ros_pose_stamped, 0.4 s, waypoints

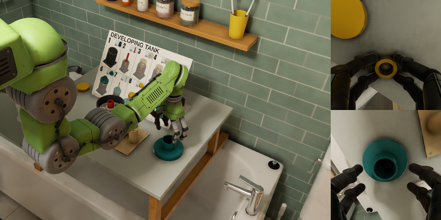R 542 -268 92, 0 0 -100, 34 94 0, 74, tips 18 -45 147, 18 45 147, -18 45 147, -18 -45 147. L 556 293 16, 0 0 -100, -77 -64 0, 25, tips 19 19 147, 18 -22 147, -18 -20 147, -18 21 147. Base. Camera -314 -737 973, 68 39 -62, 53 -85 5
right_pose: {position: {x: 0.5424, y: -0.2685, z: 0.0922}, orientation: {x: 0.174, y: 0.985, z: 0.002, w: 0.001}}
right_gripper: {position: 0.0743}
right_thumb: {thumb_x: 0.0184, thumb_y: -0.0450, thumb_z: 0.1470}
right_index: {index_x: 0.0184, index_y: 0.0453, index_z: 0.1466}
right_middle: {middle_x: -0.0184, middle_y: 0.0453, middle_z: 0.1468}
right_ring: {ring_x: -0.0184, ring_y: -0.0453, ring_z: 0.1468}
left_pose: {position: {x: 0.5559, y: 0.2929, z: 0.0162}, orientation: {x: 0.906, y: -0.422, z: -0.001, w: 0.000}}
left_gripper: {position: 0.0251}
left_thumb: {thumb_x: 0.0189, thumb_y: 0.0194, thumb_z: 0.1471}
left_index: {index_x: 0.0184, index_y: -0.0216, index_z: 0.1470}
left_middle: {middle_x: -0.0184, middle_y: -0.0203, middle_z: 0.1471}
left_ring: {ring_x: -0.0184, ring_y: 0.0214, ring_z: 0.1470}
base: {forward: 0.0000, left: 0.0000, turn_left: 0.000}

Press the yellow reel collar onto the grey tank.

right_pose: {position: {x: 0.5419, y: -0.2688, z: 0.0928}, orientation: {x: 0.179, y: 0.984, z: 0.001, w: 0.001}}
right_gripper: {position: 0.0744}
right_index: {index_x: 0.0184, index_y: 0.0452, index_z: 0.1465}
right_middle: {middle_x: -0.0184, middle_y: 0.0452, middle_z: 0.1468}
right_ring: {ring_x: -0.0184, ring_y: -0.0452, ring_z: 0.1468}
left_pose: {position: {x: 0.5558, y: 0.2928, z: 0.0126}, orientation: {x: 0.904, y: -0.427, z: -0.002, w: 0.002}}
left_gripper: {position: 0.0000}
left_thumb: {thumb_x: 0.0189, thumb_y: 0.0039, thumb_z: 0.1415}
left_index: {index_x: 0.0184, index_y: -0.0002, index_z: 0.1394}
left_middle: {middle_x: -0.0184, middle_y: 0.0008, middle_z: 0.1395}
left_ring: {ring_x: -0.0184, ring_y: 0.0004, ring_z: 0.1393}
base: {forward: 0.0004, left: 0.0001, turn_left: 0.000}
